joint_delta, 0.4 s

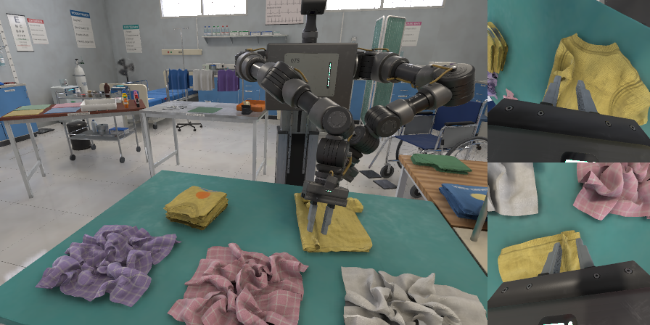R joints 87 -16 -130 41 -60 4 151, 687 -39 840, 34 -17 -93, 3 -98 19, 28. L joints 85 23 -116 107 -32 -6 -7, 458 18 845, 0 -54 -84, -10 84 -54, 30. Torso joints 745. Base. Camera 1311 -198 1277, -93 -6 -37, -6 100 0

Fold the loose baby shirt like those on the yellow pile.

R513540561564478459454503 L515507505501466509583500 B500500500
